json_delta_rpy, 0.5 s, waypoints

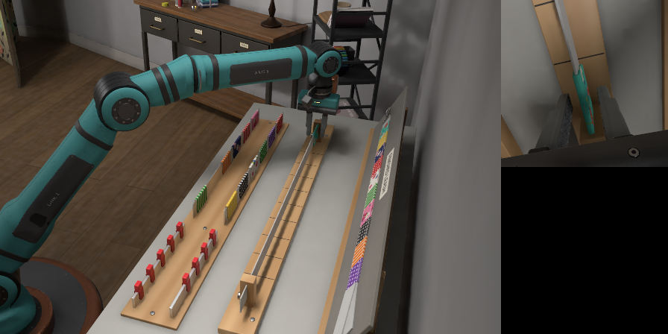R 554 798 60, 0 0 -100, -95 -33 0, 30. Camera 1203 -444 799, -49 69 -53, 81 59 2

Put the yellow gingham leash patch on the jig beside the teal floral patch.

{"arm": {"position": {"x": -0.4, "y": -13.3, "z": 31.7}, "rotation": {"roll": 0.1, "pitch": 0.1, "yaw": 0.0}}}
